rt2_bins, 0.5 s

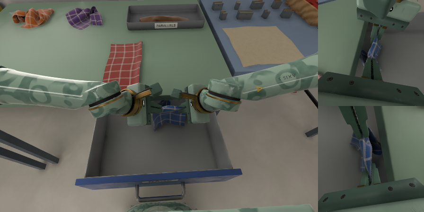R 459 -100 819, 38 30 -87, 91 3 41, 4. L 444 -14 853, 34 -55 -76, -92 -1 -40, 3. Base. Head -3 56. Camera 176 -4 1271, 56 -3 -83, -5 -100 0

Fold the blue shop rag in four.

0 116 125 112 129 135 127 255 117 125 112 128 135 128 255 128 128 128 128 128
